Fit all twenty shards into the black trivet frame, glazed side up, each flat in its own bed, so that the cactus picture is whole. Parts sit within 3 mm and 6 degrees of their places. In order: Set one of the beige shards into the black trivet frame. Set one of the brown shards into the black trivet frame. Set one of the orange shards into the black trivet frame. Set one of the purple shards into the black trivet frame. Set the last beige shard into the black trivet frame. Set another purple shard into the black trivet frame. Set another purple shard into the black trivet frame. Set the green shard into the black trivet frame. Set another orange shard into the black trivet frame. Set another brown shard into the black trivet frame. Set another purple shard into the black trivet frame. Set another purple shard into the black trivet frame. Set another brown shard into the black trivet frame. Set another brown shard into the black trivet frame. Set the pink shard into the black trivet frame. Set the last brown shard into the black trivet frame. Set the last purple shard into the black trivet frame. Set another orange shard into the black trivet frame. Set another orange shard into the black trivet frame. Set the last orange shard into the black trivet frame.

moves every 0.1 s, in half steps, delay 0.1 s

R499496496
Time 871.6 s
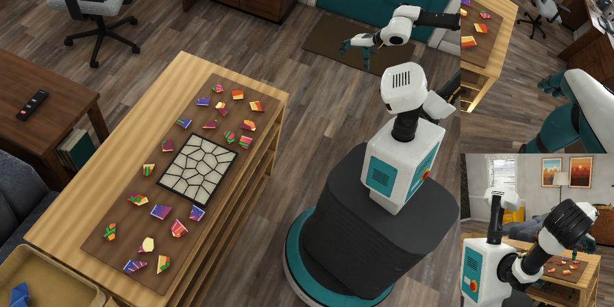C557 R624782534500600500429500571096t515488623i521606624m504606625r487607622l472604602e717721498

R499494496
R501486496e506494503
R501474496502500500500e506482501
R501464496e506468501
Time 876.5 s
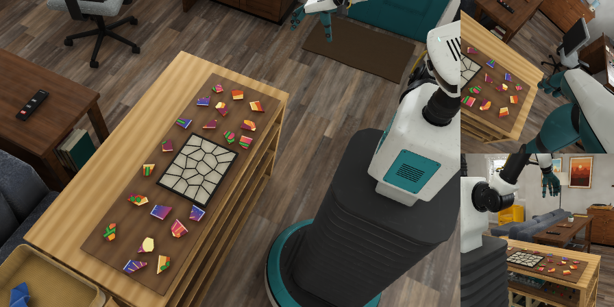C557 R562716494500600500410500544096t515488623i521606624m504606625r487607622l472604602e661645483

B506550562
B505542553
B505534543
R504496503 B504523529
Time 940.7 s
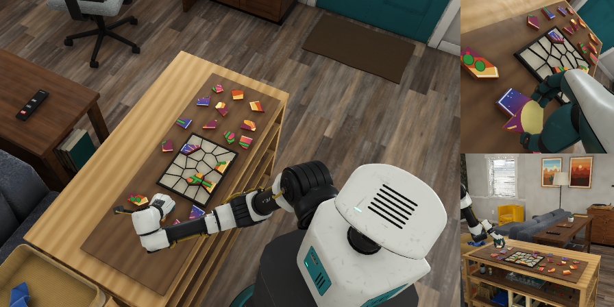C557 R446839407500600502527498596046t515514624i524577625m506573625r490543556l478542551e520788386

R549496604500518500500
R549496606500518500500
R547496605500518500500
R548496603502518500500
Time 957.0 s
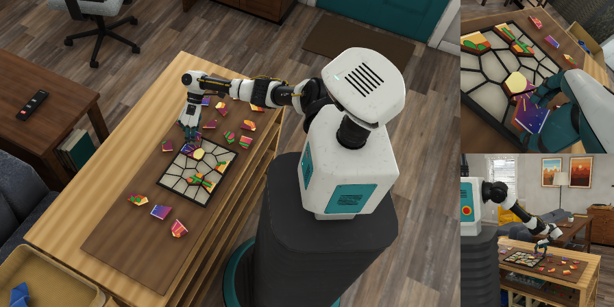C557 R470844492497599486471486405042t516515624i524571625m506574626r490543555l478542551e536769482

hold
hold
R504494499
hold
R505494497
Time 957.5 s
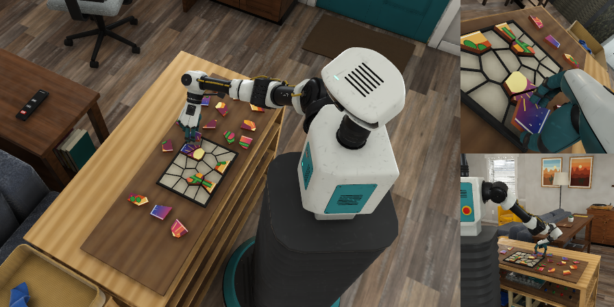C557 R471844492498599486471486405042t516515624i524571625m506574626r490543555l478542551e536769482

hold
hold
Rt499512499i498494499m500493498
hold
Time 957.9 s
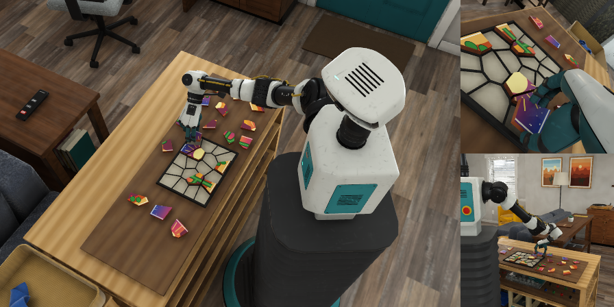C557 R471843492498599486471486405042t516515624i524571625m506574626r490543555l478542551e537769482

R501498496
R501504496
R501510494t501513498i500495499
R501512494
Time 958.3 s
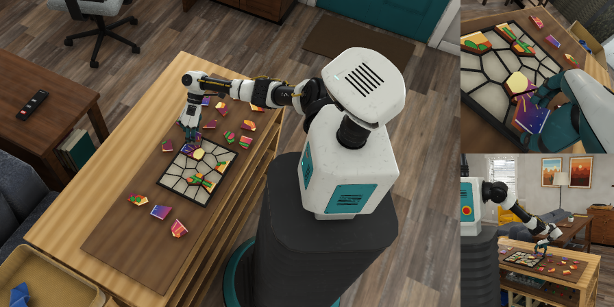C557 R471844492498599486471486405042t514515625i523571625m506574625r490543555l478542551e536769482

R501512496
R502510498
R503504496
R502500498
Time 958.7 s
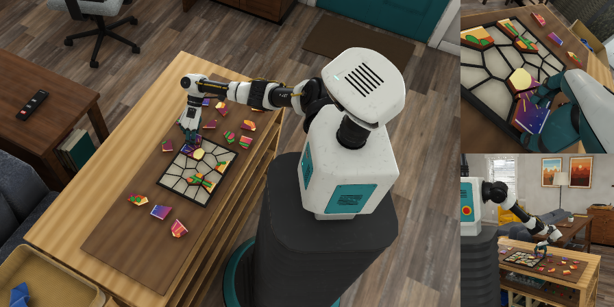C557 R471848492498599486471486405042t515515624i523571625m507574625r490543555l478542551e533769480

hold
hold
Rt500509499i499495499m500495499
Rt500503500i500498500m500498500
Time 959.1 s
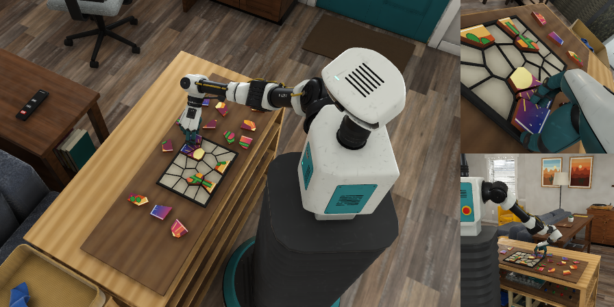C557 R471848492497599486471486405042t515515624i523571625m507574625r490543555l478542551e532769479

Rt500499500i500501500m500501500
R503496496t500497500i500503500m500503500
R503488496t500495500i500505500m500505500
R501478496t500490500i500515500m500513500r500498504l501498504
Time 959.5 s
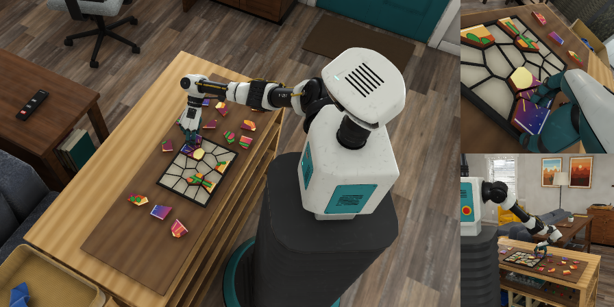C557 R471848492498599486471486405047t515513624i523574625m507576626r490543555l478542551e533769479

R500464498500502502500t500494500i500512500m500510500l500499503
R498454500500504502500t500498500r500498507l501498506
R493462507500514500500m500500499r500500504l500499503
R482476513500524500500r500500502l500500503
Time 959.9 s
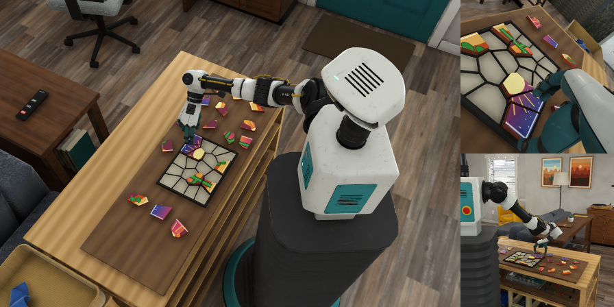C557 R470841492497599487468486406065t515506624i523586625m507587626r490541561l478540556e539769483

R473488526502536498500r500500502l500500502
R468494533502546498500
R471496540502552500500r500500502
R475496542502554500500r500500502l501500501
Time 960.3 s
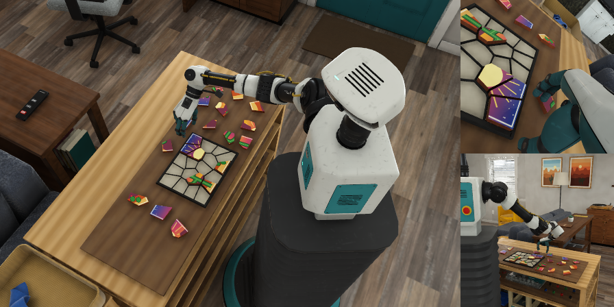C557 R464839499494599489442488419064t515507625i523586625m507586625r490541564l478539558e541768486

R481496543502556498500
R486496544504556499500r500499501
R494496548504554499500l500500501
R500496549502554498500
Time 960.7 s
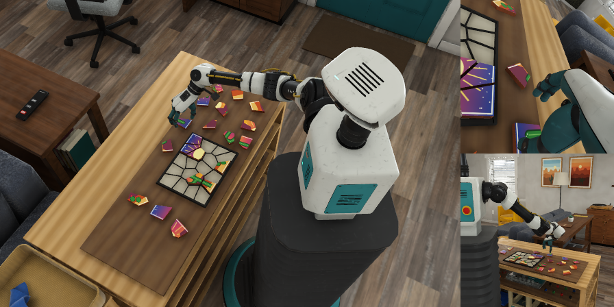C557 R460839509492599493415490448064t515507625i523586625m507586625r490540566l479539559e547767488

R506498552502556498500
R511498553502556498500
R519498554502554498500
R525496555503554496500
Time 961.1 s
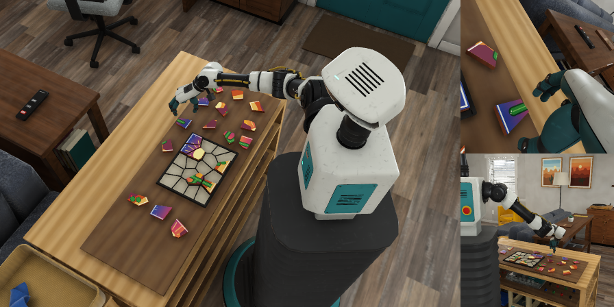C557 R461839521492600497401492487064t515507625i523586625m507586625r490540566l479539560e554767491

R531496558503556496500
R535496559500556498500
R542496562500554498500
R548498563500554498500
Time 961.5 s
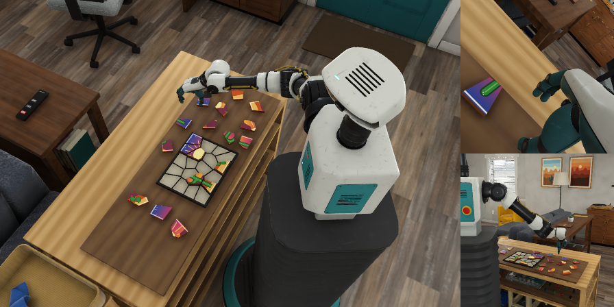C557 R468839534494600500404494527064t515507625i523586625m507586625r490540566l479539560e561767492

R556498564500556498500
R562498565501556496500
R568498568499556496500
R570500567498554498500
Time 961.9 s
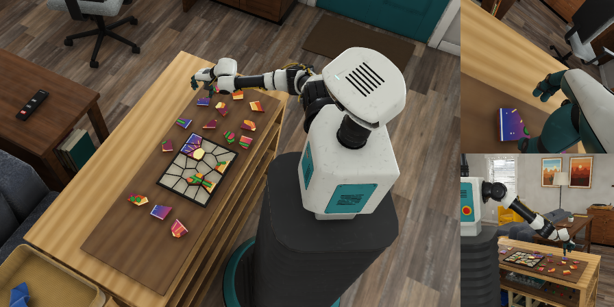C557 R480839549497600502422496563064t515507625i523586625m507586625r490540566l479539560e566765494

R567510560500546498500
R557518548500538498500
R538518529498524500500
R518512513500512500500
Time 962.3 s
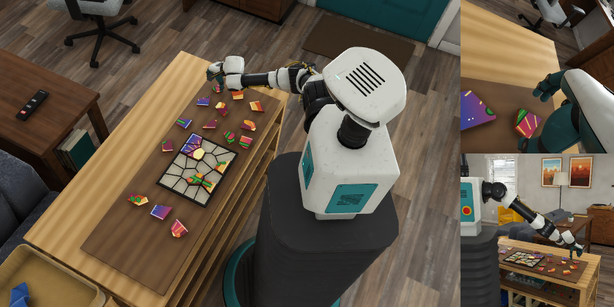C557 R493843561498600502446498584064t515507625i523586625m507586625r490540566l479539560e568763494

R506506503
hold
R501496496
hold
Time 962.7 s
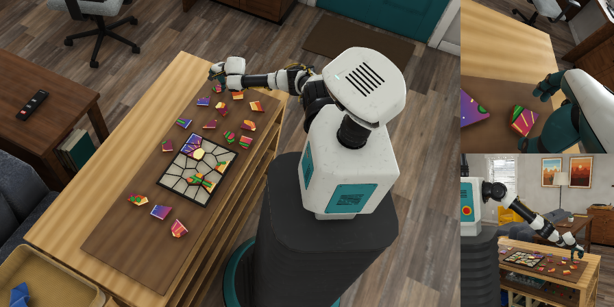C557 R495844562498600502448498585064t515507625i523586625m507586625r490540566l479539560e567765493

R500498498t500505500i500495500m500495501
R500506498
R501516496i500495500m500495500
R499522496t500504500i500495500m500495500
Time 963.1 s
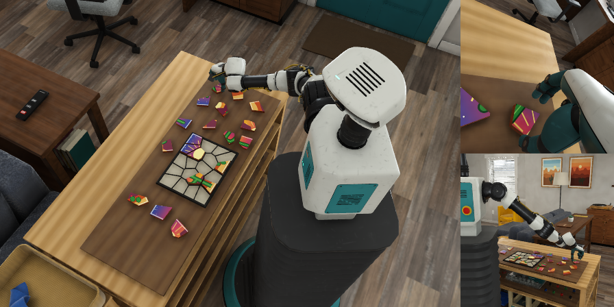C557 R495845562498600502448498585057t515510625i523583625m507582626r490540566l479539560e566766493

R499524494t500504500i500495500m500495500
R499518496t500504500i500495500m500495500
R501510496t500504500i500495500m500495500
Rt500504500i500495500m500495500
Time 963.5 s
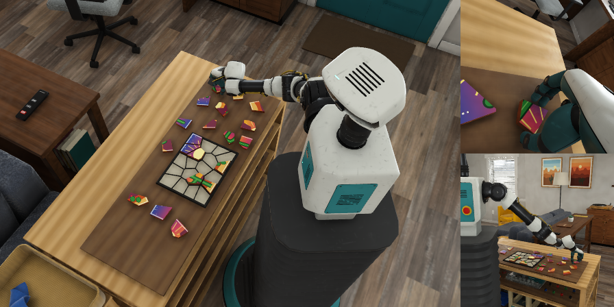C557 R494851562498600502448498585045t515515625i523576626m507576625r490540566l479539560e562769489

Rt500504500i500495500m500495500
Rt500504500i500495500m500495500
Rt499500500i500495500m500499500
Ri500495500
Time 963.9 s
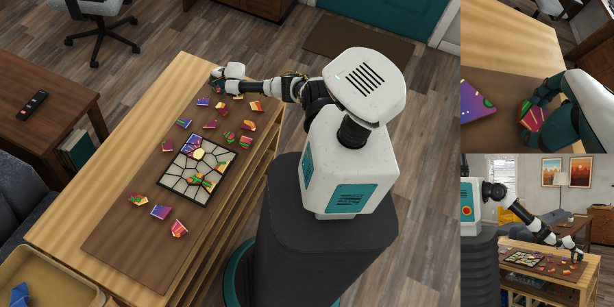C557 R495851562498600502448498585038t515518625i523570626m507571626r490540566l479539560e562770489

Rt500503499i500499499m500497499
Rt501509499i500499500m500495499r500500499l500500499
Rt502514498i500497499m500494498r500500497l500500497
Rt501514498i500495499m499494498l501500497
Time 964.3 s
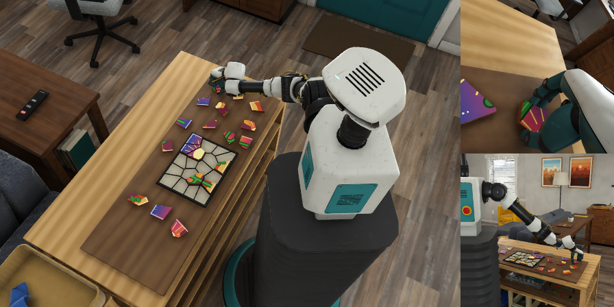C557 R495851562499600502448498585036t515518624i524569626m507571626r490540565l479539559e562770489

Ri499493499m499492498r500500497
R501494496r500500497l501501498
R501488496l500500498
R500476498m500493498r500500497l500500498
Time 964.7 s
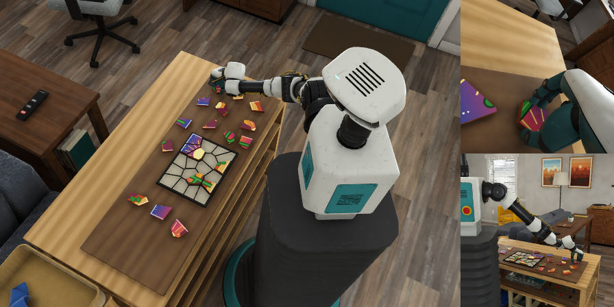C557 R495851562498600502448498585035t516519625i523568626m506570626r490540561l479540556e562770489

R501456496r500500497l500500498
R498440489
R493444466500494500500r500501498l500501498
R486456441500486500500
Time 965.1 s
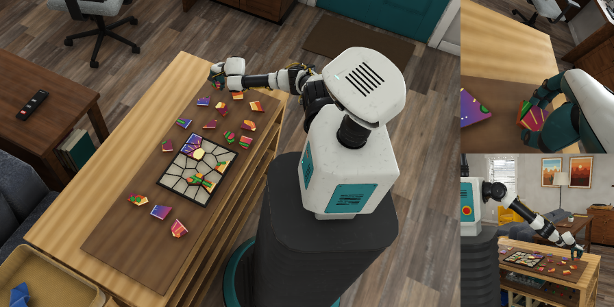C557 R494842561498600502448497585035t516519625i523568626m506570626r491540558l479540553e568765494

R478476411498478500500
R470488389498474500500r499501499l500501499
R468496379500472500500
R466498375500470500500
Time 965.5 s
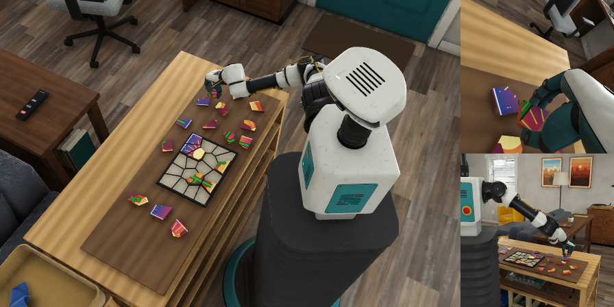C557 R490838544498600502436497577035t516519625i523568626m506570626r490541557l479541552e577759497

R466498375498468500500r500501499l500500499
R465498372498468500500
R465496372500470500500
R466496375500470500500
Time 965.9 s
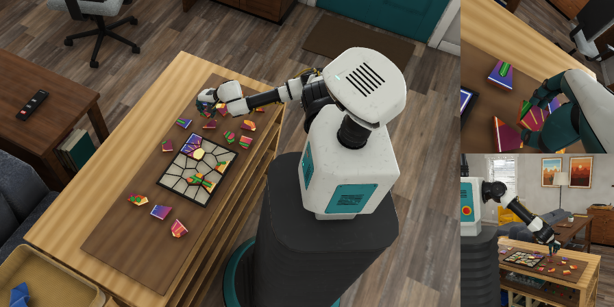C557 R483838518498600502421497561035t516519625i523568626m506570626r490542556l478542551e580766491

R466498375498468500500
R464498374498470500500
R464498376498470500500
R467502381500470500500
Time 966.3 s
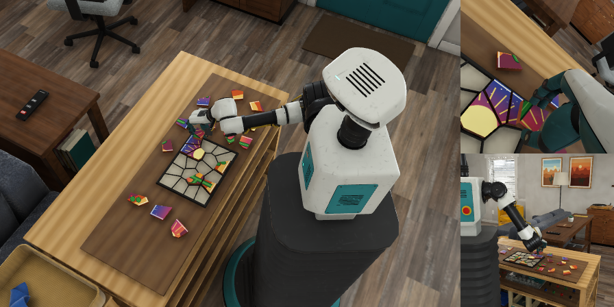C557 R475838488498600501408497539035t516519625i523568626m506570626r490542556l478541551e579781475

R471514394500474500500
R476524415500480500500
R485524445498486500500
R493518470
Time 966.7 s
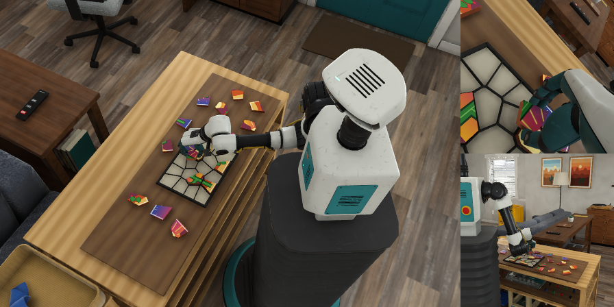C557 R469842467498600501403498523035t516519625i523568626m506570626r490542556l478541551e574791455

R498508489500498500500
hold
hold
hold
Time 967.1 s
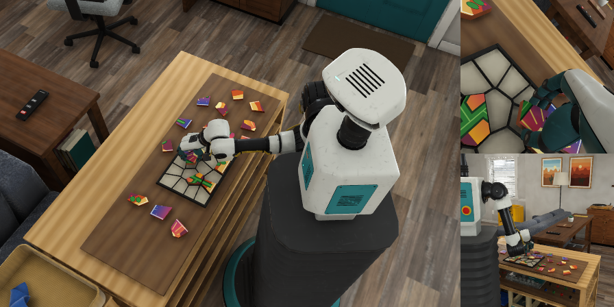C557 R469844465498600500402498521035t516519625i523568626m506570626r490542556l478541551e573793451

hold
hold
R498500500
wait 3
R500498500494500501500
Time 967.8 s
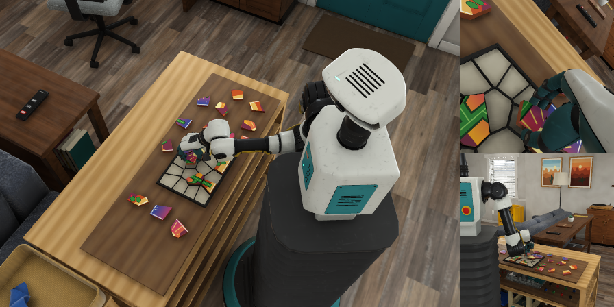C557 R468844465498600500402498521035t516519625i523568626m506570626r490542556l478541551e573793451

R498502502489498502500t499513498i500494498r500501500
R498508502488498502500
R500514502488498502500
R500516500492500501500
